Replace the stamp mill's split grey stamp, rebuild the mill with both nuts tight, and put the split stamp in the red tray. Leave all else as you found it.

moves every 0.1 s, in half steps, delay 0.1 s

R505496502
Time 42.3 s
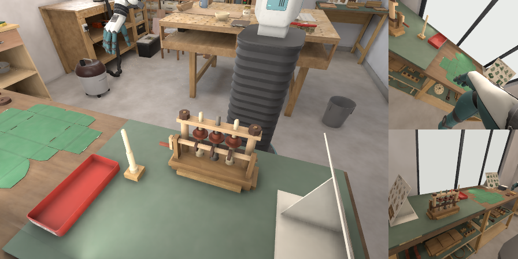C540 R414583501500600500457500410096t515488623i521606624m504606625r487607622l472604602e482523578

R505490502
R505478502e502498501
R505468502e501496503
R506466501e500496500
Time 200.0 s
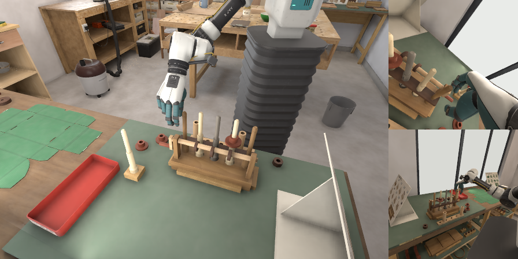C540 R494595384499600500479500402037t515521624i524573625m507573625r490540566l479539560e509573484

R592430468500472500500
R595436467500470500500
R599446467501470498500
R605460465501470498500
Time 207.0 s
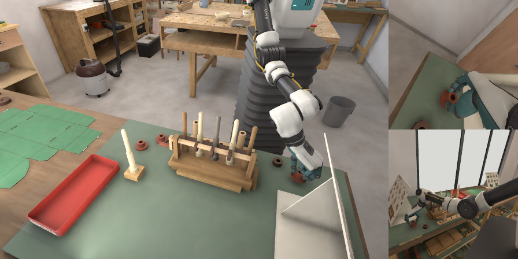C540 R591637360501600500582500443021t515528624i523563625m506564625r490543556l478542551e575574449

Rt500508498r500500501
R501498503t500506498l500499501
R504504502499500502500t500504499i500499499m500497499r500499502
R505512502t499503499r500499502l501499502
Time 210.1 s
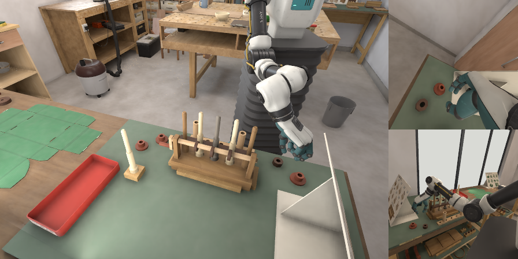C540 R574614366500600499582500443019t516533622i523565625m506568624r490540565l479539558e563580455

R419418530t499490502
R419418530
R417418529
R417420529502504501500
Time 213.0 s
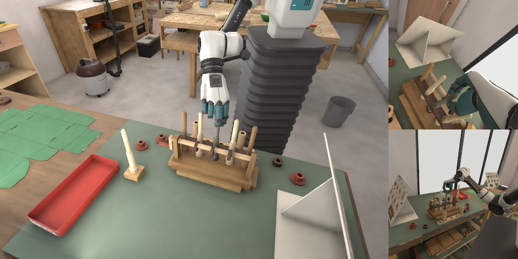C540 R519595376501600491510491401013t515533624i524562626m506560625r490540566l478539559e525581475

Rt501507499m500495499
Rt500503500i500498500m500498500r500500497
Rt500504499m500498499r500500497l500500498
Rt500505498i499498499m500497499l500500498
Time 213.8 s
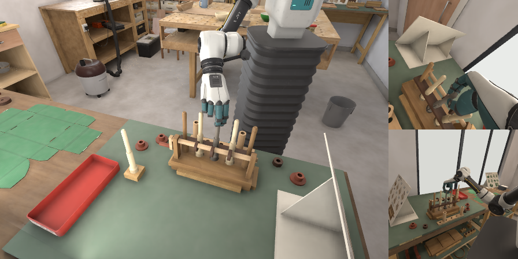C540 R519594376501600491510491401007t515537624i523559625m506558625r490540559l479540553e525581475

R502458501m500496498
R504456502r499501498l500501498
R503452503t500508498r499501499l500501499
R501444503t500509497i499496499m500495498l500501499
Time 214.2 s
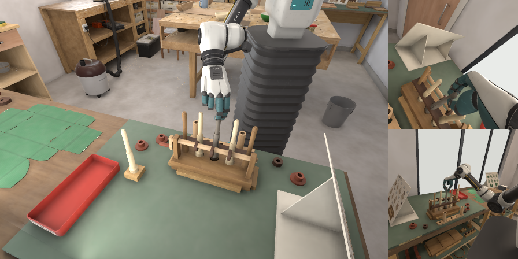C540 R519587376501600491510491401007t515537624i523559625m506557625r490541557l479541551e524579473

R502432501r500502499
R504424502t500510497
R504420502
R504418502
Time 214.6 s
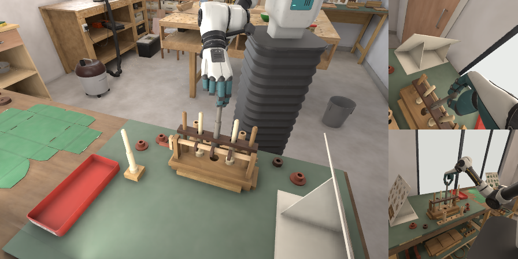C540 R519573376500600491510491401006t515537624i523559625m506557625r490543556l478542551e522574468

R504418502
R501416503
R500422500
R497428497500502500500
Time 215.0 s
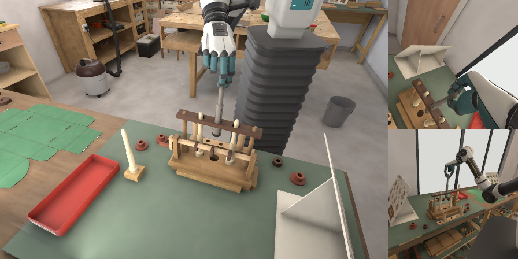C540 R519558375500600491510491401006t515537624i523559625m506558625r490543556l478542551e521567460

R487444485500504500500
R472464470500506500500
R453482462500512500500
R435496465500518500500
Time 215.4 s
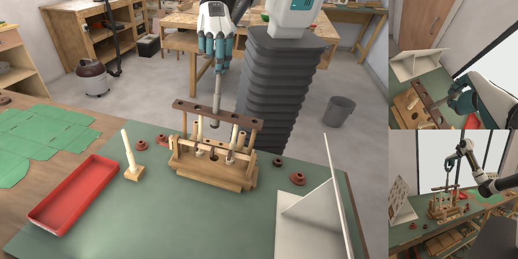C540 R513550370501600492505492400006t515537624i523559625m506558625r490543556l478542551e522561452

R421504481499526502500
R411508503499530502500
R411510520499534502500
R410514526499534502500
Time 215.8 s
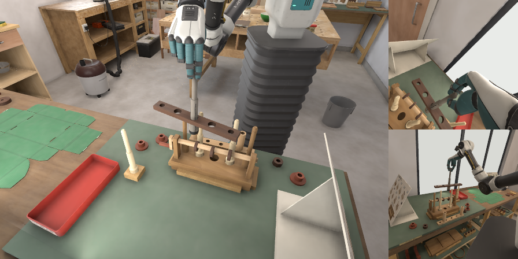C540 R494553369498600492483492402006t515537624i523559625m506558625r490543556l478542551e516558455

R416520529499532502500
R417526529499530502500
R419536530500530500500
R424544530500526500500
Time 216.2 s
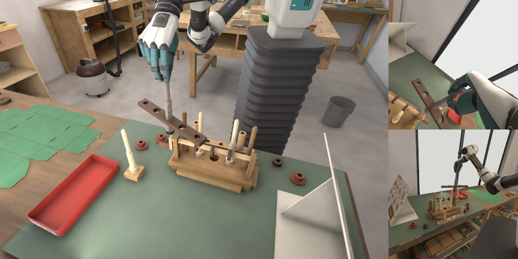C540 R479559374497600492465492407006t515537624i523559625m506558625r490543556l478542551e508558464

R430552531499522502500
R436560531499520502500
R441564531499518502500
R445566531500516500500
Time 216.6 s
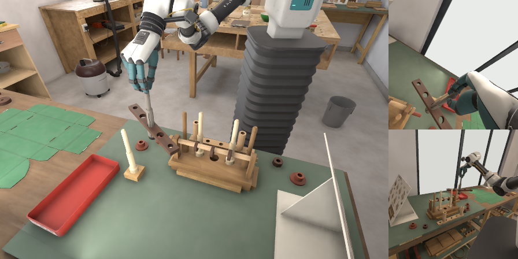C540 R465571380495600493452492413006t515537624i523559625m506558625r490543556l478542551e502559474

R449566528500514500500
R454568526500514500500
R468568519499510502500t499509497m500494497
R482568512499506502500
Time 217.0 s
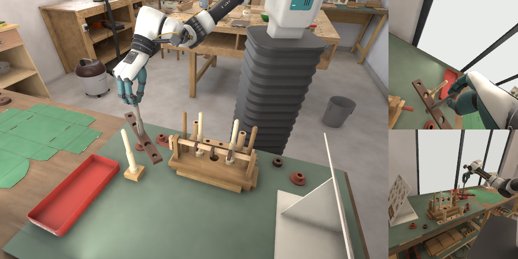C540 R455586384495600493445492417006t515537624i523559625m506558625r490543556l478542551e501561480

R495560507
R501548503
R503532503
hold
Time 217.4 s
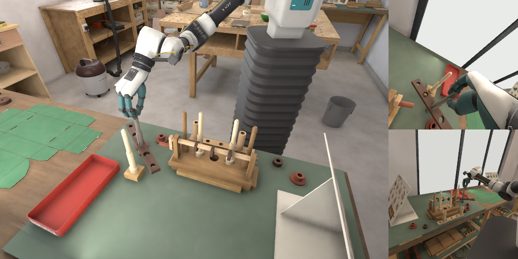C540 R454597385495600493444491418006t515537624i523559625m506557625r490543556l478542551e503564481

hold
hold
hold
hold
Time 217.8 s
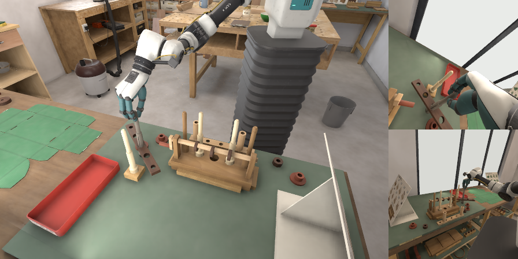C540 R454597385495600493444491418006t515537624i523559625m506557625r490543556l478542551e503564482

hold
hold
R504500500
R507506499
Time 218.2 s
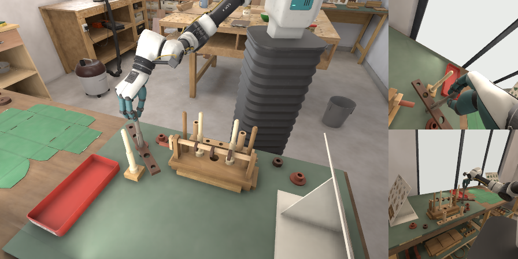C540 R454597385495600493444491418006t515537624i523559625m506557625r490543556l478542551e503565481

R507512499
R506512501t499507498i500497499m500496498
R504508502t500502499i500499499m500499499
Rt500499500i500501500m500501500
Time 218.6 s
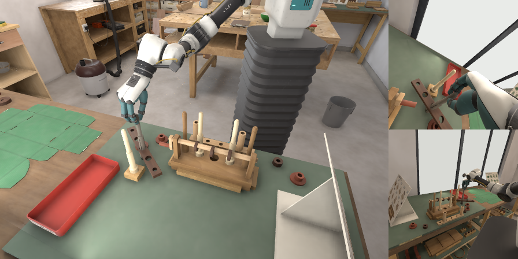C540 R455600384495600493444491418007t515537624i524559625m507558625r490543556l478542551e504566481

Rt500497500i500504500m500503500
Rt500495500i500505500m500505500
Rt500488500i500511500m500512500r500498504l501498502
Rt500490500i500508500m500509500r500499503l500499503
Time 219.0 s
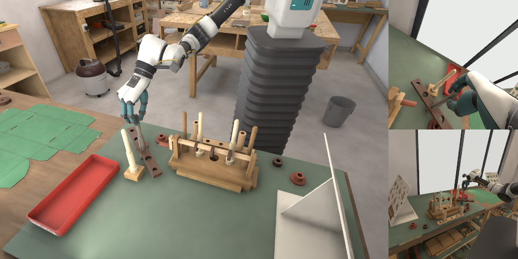C540 R455600384495600493444491418018t515531624i524565625m507564625r490542557l478542551e505566481

Ri500505500r500498507l501498506
Rl500499503
Rr500500504l501498503
Rr500500502l500499503
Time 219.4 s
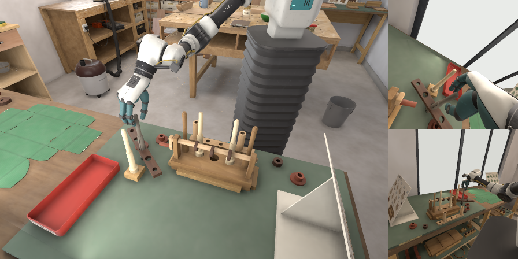C540 R455600384495600493444491418031t515524624i524570625m507569625r490541563l479539557e505566481

Rr500500502
Rr500500502
Rr500500502l500500501
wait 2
R503480503
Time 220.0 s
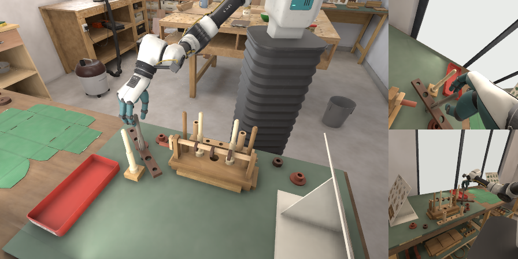C540 R455600384495600493444491418031t515524624i524570625m507569625r490541566l478539559e505566481

R502460501
R502438496
R497432486500502500500
R489448456498508499500
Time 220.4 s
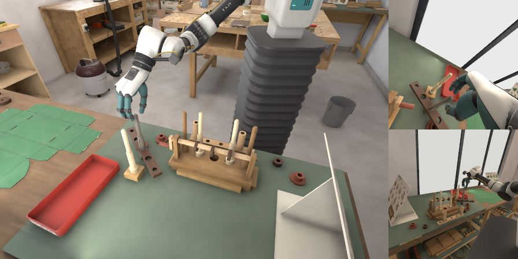C540 R454591383494600493443491418031t515524624i524570625m507569625r490541566l478539559e503563479

R482476427498512499500
R483498414500512500500
R485508424502508501500
R493518451
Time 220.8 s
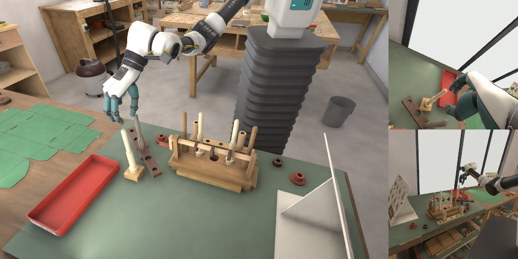C540 R450589368495600493438492422031t515524624i524570625m507569625r490541566l478539559e514556456

R499522478499504502500
R501516498
hold
hold
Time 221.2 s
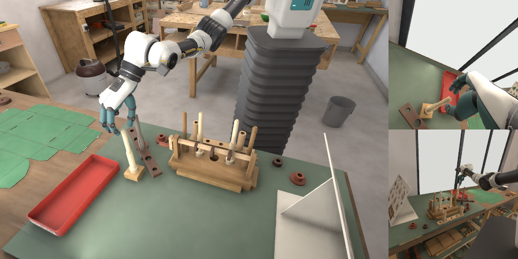C540 R450593365495600493436492423031t515524624i524570625m507569625r490541566l478539559e516553451

hold
hold
hold
hold
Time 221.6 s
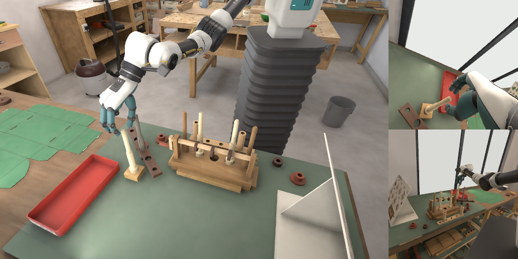C540 R450593365495600493436491423031t515524624i524570625m507569625r490541566l478539559e516553451

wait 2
R504510506
R504526506
R505536504
R503530503t500505500i500495500m500495500
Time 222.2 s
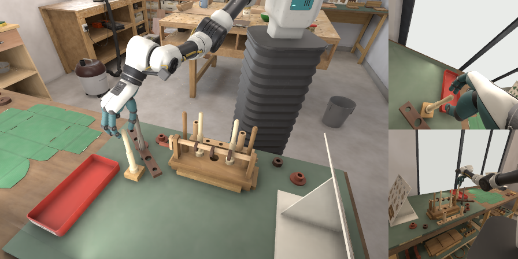C540 R450598365495600493436491423031t515524624i524570625m507569625r490541566l478539559e517554451

R503516503t500511500i500489500m500489500
Ri500489500m500489500
Rt500505500i500495500m500499500
Rt500503499i500498499m500498499r500500499
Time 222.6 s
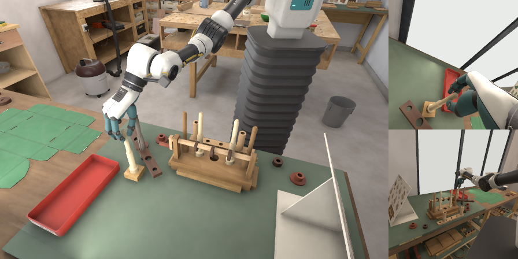C540 R450600365495600493436491423012t515534624i524559625m507561625r490541566l478539559e517554451

Rt501507498i499497499m499496499r500500497l501501498
Rt501510497i499495498m499493498l501501497
Ri499496499r500500497
Rr500500497l501500498
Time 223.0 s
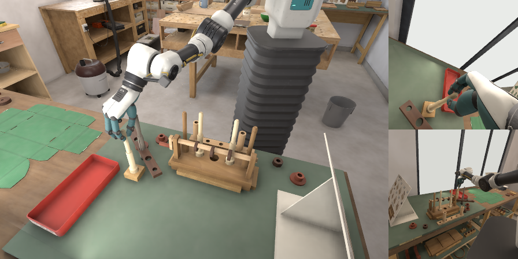C540 R450600365495600493436491423007t516537623i523558624m506558625r490541563l479540557e517554451

Rr500500497l500500498
Ri500496499r500500497l500500498
Rr500500497l500500498
Rl500501498
Rt500508498m500495498r500501497l500501498
R503484503
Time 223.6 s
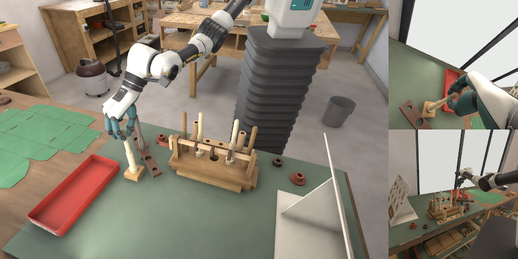C540 R450600365495600493436491423006t516537623i524557625m506558625r490541559l479540553e517554451

R503466503l500501498
R507442505500498500500i499496499r499501499
R512424507500496500500
R527416512500494500500
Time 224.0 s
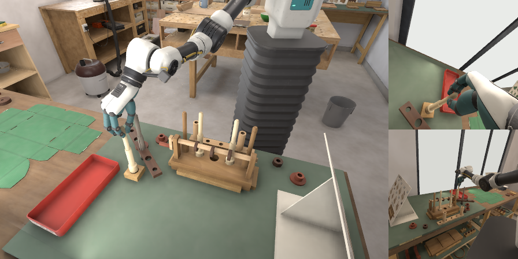C540 R450591365495600493437491423006t515537624i524557625m506558625r490542557l478541551e516554453

R548414519500488500500r500501499
R564418524500484500500
R569418526500482500500
R577420525500482500500
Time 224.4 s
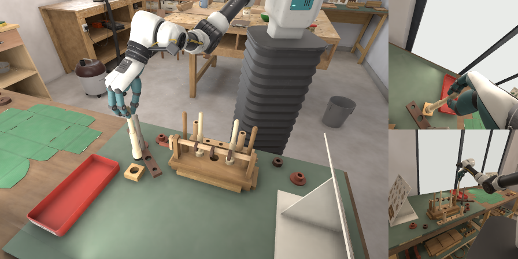C540 R459578368495600492443491418006t515537624i524557625m506558625r490543556l478541551e512559460

R580422522501480498500
R587432516501474498500
R592442510501470498500
R598456499501466498500
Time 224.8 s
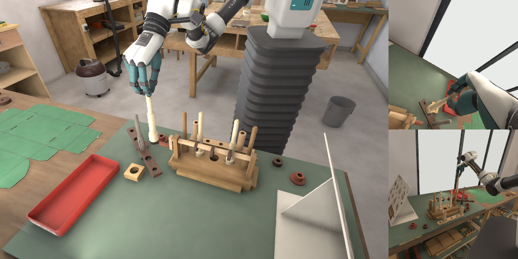C540 R475564372495600492457491410006t515537624i524557625m506558625r490543556l478541551e511560463

R602468490501462498500
R602480481500460500500
R602490477500460500500
R598496481501462498500
